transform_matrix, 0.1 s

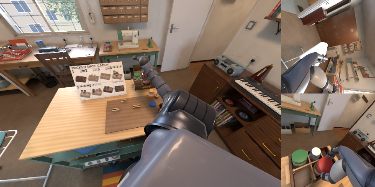R 443 -687 157, 19 -2 -98, -10 -100 1, 51, tips 15 14 124, 24 80 125, 6 79 125, -10 43 56, -22 42 51. L 555 336 573, 96 -23 17, -28 -86 42, 96, tips 15 12 123, 21 -106 124, 4 -106 125, -13 -107 122, -28 -104 102. Base. Head -57 47. Camera 94 -67 674, 37 -56 -74, -83 -55 0
right matrix: 0.977 -0.097 0.188 0.443 -0.094 -0.995 -0.024 -0.687 0.190 0.005 -0.982 0.157; gripper: 0.051; thumb: 0.015 0.014 0.124; index: 0.024 0.080 0.125; middle: 0.006 0.079 0.125; ring: -0.010 0.043 0.056; little: -0.022 0.042 0.051
left matrix: -0.053 -0.282 0.958 0.555 0.449 -0.864 -0.229 0.336 0.892 0.418 0.172 0.573; gripper: 0.096; thumb: 0.015 0.012 0.123; index: 0.021 -0.106 0.124; middle: 0.004 -0.106 0.125; ring: -0.013 -0.107 0.122; little: -0.028 -0.104 0.102
base: 0.000 0.000 0.000
head: -0.987 0.828

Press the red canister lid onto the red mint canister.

right matrix: 0.970 -0.158 0.186 0.447 -0.154 -0.987 -0.035 -0.698 0.189 0.005 -0.982 0.144; gripper: 0.036; thumb: 0.018 0.043 0.118; index: 0.022 0.065 0.123; middle: 0.006 0.064 0.121
left matrix: -0.054 -0.282 0.958 0.555 0.450 -0.863 -0.229 0.337 0.892 0.418 0.174 0.573
